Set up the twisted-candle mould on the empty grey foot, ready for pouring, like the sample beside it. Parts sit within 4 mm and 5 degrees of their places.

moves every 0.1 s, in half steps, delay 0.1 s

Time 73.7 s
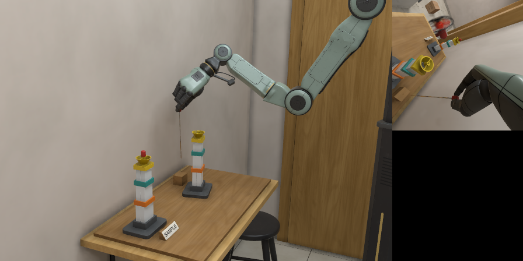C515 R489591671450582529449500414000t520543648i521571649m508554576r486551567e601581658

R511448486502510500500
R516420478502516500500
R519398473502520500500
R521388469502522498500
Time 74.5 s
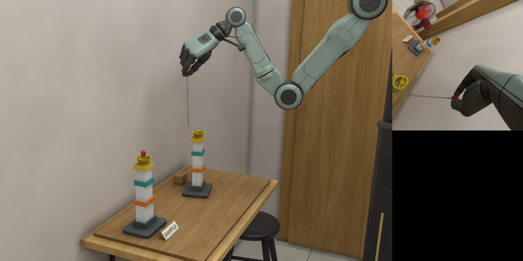C515 R497553660460581544427501432000t520543648i521571649m508554576r486551567e589575652

R513488482502520498500
R505514493
R500518500500500498500
hold
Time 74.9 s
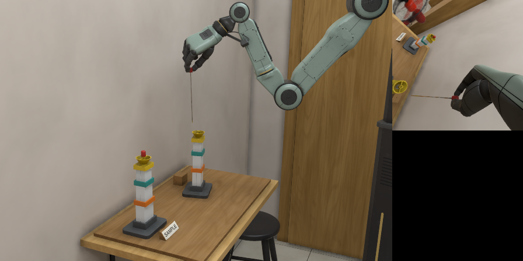C515 R499552657466581549420503440000t520543648i521571649m508554576r486551567e587574647

hold
R500500500
hold
hold
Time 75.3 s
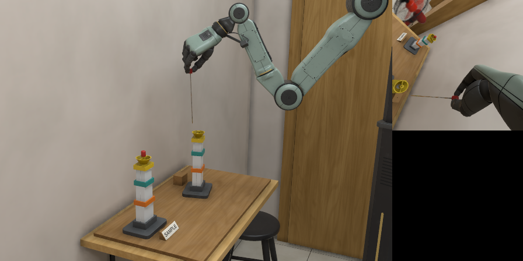C515 R499552657466581549420503440000t520543648i521571649m508554576r486551567e587574647

hold
R513502474
R525506447
R529510448
R524512464
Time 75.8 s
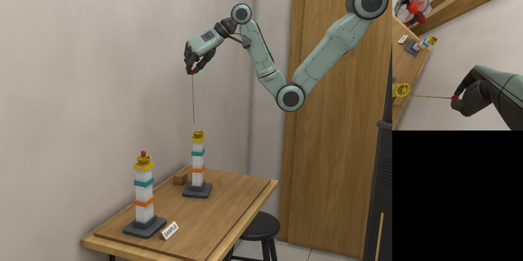C515 R502553652466581548420503440000t520543648i521571649m508554576r486551567e589575644

R513512484
R502512498
hold
hold
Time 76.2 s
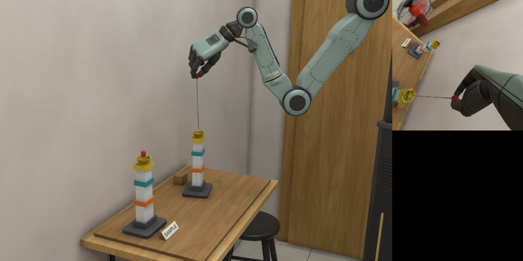C515 R505556647466581549420503440000t520543648i521571649m508554576r486551567e593578641

hold
hold
R502508500
R502516502
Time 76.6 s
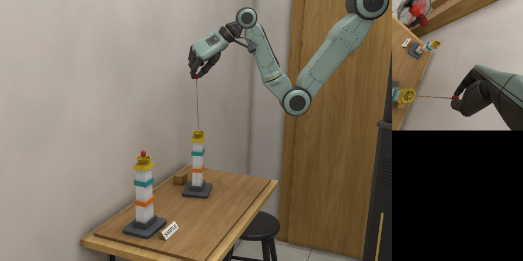C515 R505556647466581549420503440000t520543648i521571649m508554576r486551567e593578641

hold
hold
R500500498
hold
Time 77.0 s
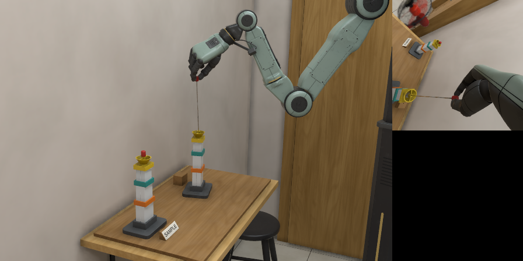C515 R505558647466581549420503440000t520543648i521571649m508554576r486551567e594579641

R502504500
R507520505497500504500
R513540508497500508500
R511570506
